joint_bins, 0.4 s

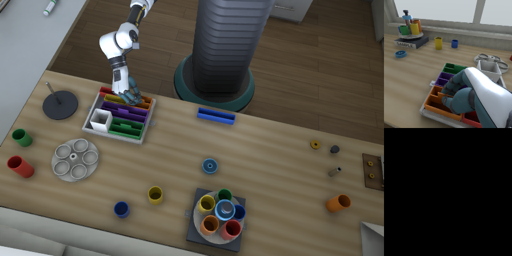R joints 24 41 72 70 -52 5, 574 -452 814, 23 53 -82, 96 -28 9, 0, tips 14 41 124, 24 54 125, 5 53 125, -10 43 56, -22 42 51. Torso joints 314. Base. Camera 1183 -360 1737, -46 10 -88, 6 99 8

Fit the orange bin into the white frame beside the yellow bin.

128 128 128 128 128 128 28 128 114 131 129 137 130 128 138 130 128 127 129 128 127 130 128 128 128 128
